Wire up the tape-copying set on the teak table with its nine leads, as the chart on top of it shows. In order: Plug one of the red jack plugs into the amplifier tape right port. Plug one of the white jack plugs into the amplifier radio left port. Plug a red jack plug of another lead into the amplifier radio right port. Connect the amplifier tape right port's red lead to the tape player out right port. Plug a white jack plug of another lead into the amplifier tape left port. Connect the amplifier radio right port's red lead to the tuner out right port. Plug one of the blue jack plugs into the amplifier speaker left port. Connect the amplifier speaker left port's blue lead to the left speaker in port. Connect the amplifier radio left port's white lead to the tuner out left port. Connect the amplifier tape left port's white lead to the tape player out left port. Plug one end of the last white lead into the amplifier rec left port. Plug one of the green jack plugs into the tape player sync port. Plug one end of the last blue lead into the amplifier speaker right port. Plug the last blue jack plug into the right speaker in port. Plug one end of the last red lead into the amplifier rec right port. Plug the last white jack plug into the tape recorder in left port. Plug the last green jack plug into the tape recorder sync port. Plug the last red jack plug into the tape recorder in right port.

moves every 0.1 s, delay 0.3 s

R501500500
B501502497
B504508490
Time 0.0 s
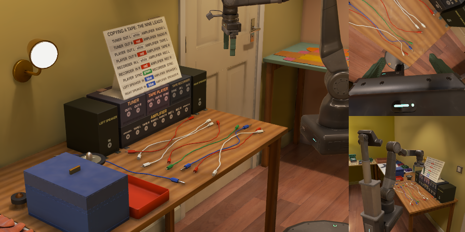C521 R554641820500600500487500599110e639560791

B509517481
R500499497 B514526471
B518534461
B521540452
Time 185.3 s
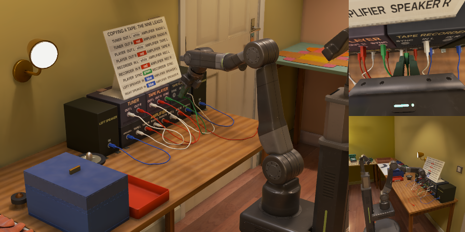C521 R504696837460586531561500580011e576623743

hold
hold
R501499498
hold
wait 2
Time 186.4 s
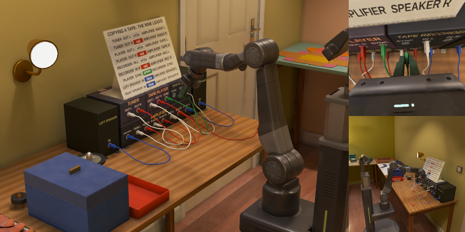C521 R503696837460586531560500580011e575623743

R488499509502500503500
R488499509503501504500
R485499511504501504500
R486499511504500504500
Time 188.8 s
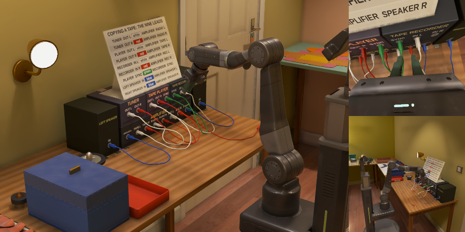C521 R511690836463585537571500571021e580621739

R551520491499518499500
R550521491499519500500
R549522492500519500500
R549522492500519499500
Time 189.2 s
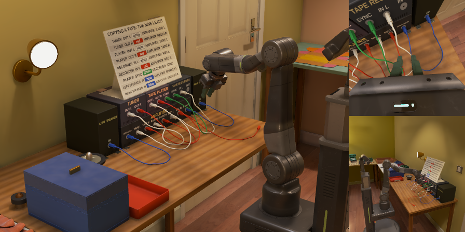C521 R533696831474586545587500550021e590619729

R550522492499519499500
R550522491499519499500
R550522491500519499500
R550521491500518500500
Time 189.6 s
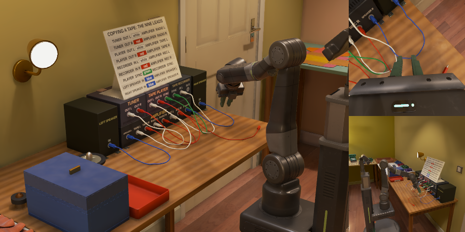C521 R555705828488586549597500524021e595618722

R549520491500517500500
R546520492500516499500
R534519495500513499500
R521517499499510500500
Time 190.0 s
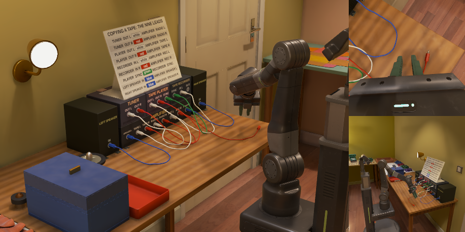C521 R576715824501587550600501497021e598618719

R509510500
hold
hold
hold
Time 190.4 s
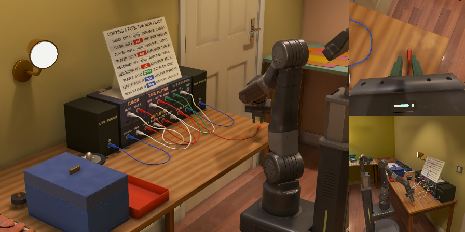C521 R589722823510587548598500480021e597618720

R500500500
hold
R499500501
R499501501
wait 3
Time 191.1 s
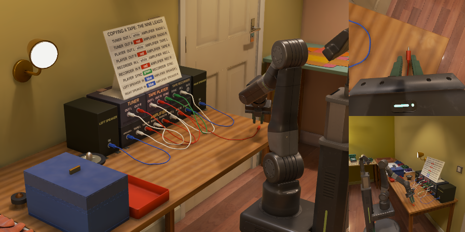C521 R589723823510587549598500480021e597618721

R502507502500503500500
R503515504500506500500
R504518505500507499500
R503515504501506500500
R502509502501504500500
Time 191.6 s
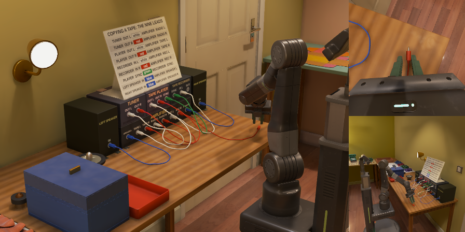C521 R589724823510587548598500478021e596618723

hold
R500500500
R500499500500500500479
hold
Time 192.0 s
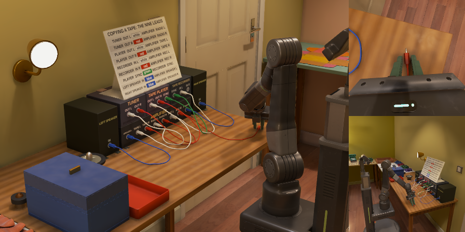C521 R591730825515587548595500470021e594619730

hold
hold
hold
hold
R499498499
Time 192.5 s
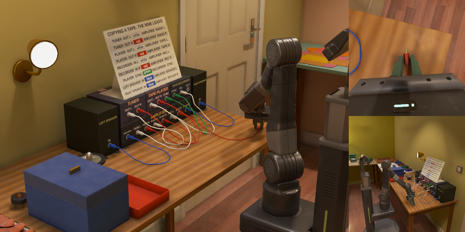C521 R591730825515587548595500470012e594619730

R498490499500497500500
R495479499500494500500
R487470502500489500500
R477465506500485500500
R470464510500482500500
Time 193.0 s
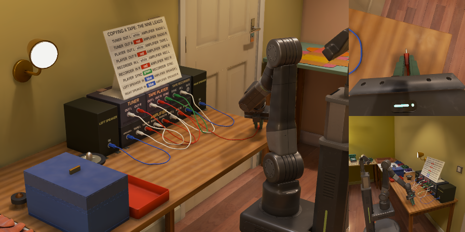C521 R590729825514587548596500471011e594619729

R465465513500481500500
R463467516500481500500
R461469518500480500500
R460471519500480500500
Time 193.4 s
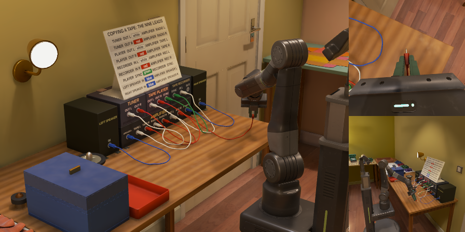C521 R582715827505587550600500491011e597618721

R458472520501481501500
R456475520501481501500
R455479521500481500500
R453483522500481500500
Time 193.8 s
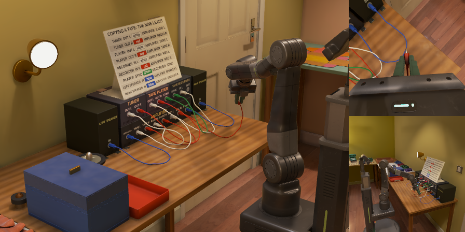C521 R565701835490587549598499520011e596618723

R452488523500481501500
R452496522501480501500
R454502522501481501500
R459508520501482501500
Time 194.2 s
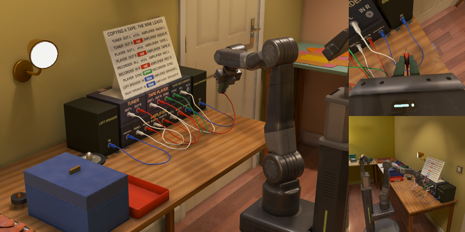C521 R549693843479587545590499543011e590619733

R466511518500482501500
R477511512500486500500
R487507508500491500500
R494503502
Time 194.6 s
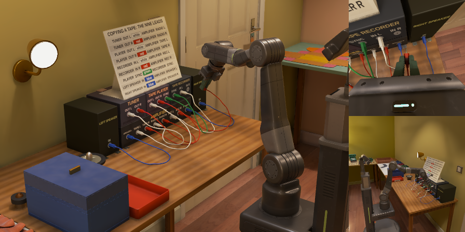C521 R527693854465586537572500569011e580623747

R499500500501499501500
hold
R501499499500500500500
hold
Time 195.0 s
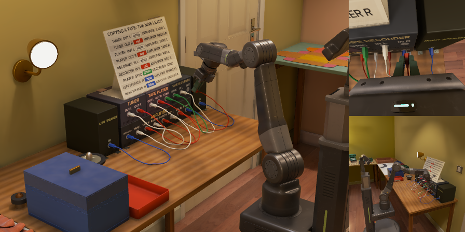C521 R519697858460586531561500579011e576626755

hold
hold
hold
R501498498
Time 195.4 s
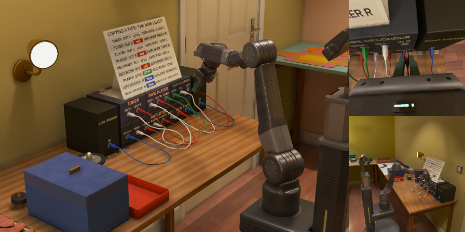C521 R519697858459586531561500579011e576626755

hold
R501498498
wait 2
R495500502
R490500505501500501500
R489500506
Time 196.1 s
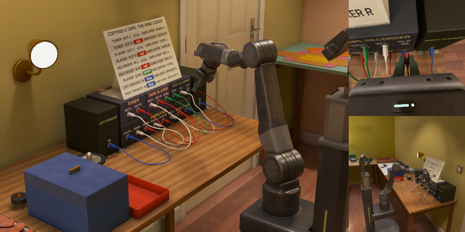C521 R520696858459586531561500579011e576626754

R491499506
R491499506501500501500
R488499508502500502500
R487499509503500503500
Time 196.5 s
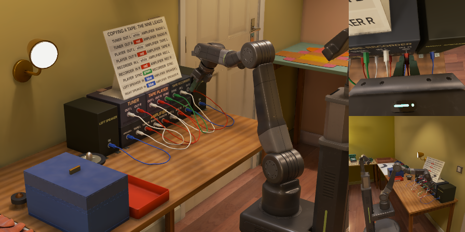C521 R516696860459586532561500579011e575627756

R485499511504500504500
R488499509
R488499509
hold
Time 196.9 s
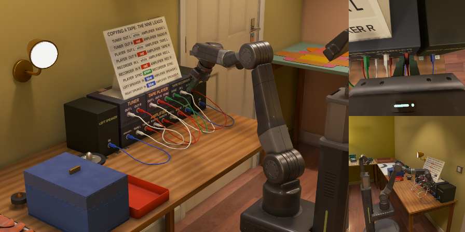C521 R514696861459585532561500579011e573629758

hold
R491499506503500503500
R494499504502500502500
R497499502501500502500
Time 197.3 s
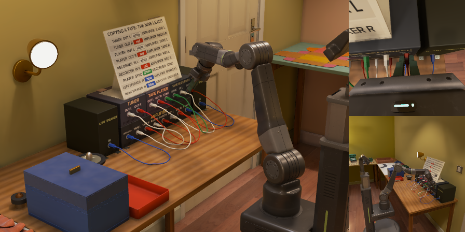C521 R514696861459586531561500579011e572629759

R499500500501500501513
R499500500
hold
hold
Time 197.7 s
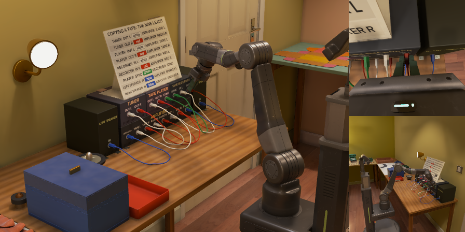C521 R514696861460586530561501579011e573629759

hold
hold
R502496498
R504489495500500500500
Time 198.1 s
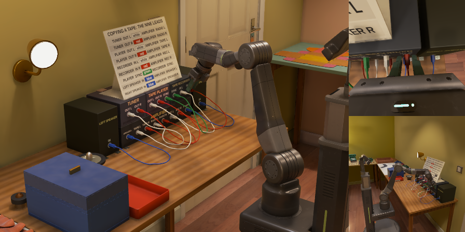C521 R514697862459586531561500579024e573629759

R507481490
R509475477
R508473463
R507474453
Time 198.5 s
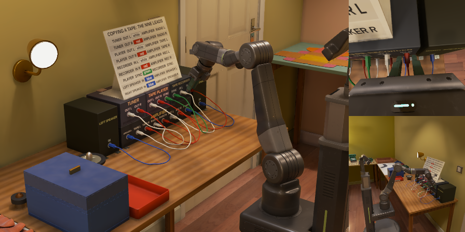C521 R515694860459586531561500579024e573628758

R507478450499500499540
R508479450499500499540
R508478451500500499540
R508476452500500500540
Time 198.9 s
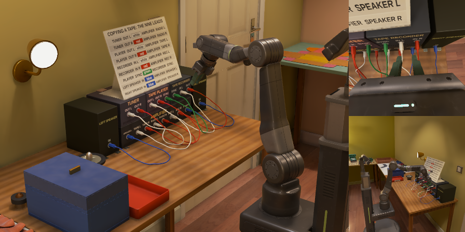C521 R518683845459586531561500579024e580623745

R507475452499499500540
R506476453499499499538
R506479455
R507485464
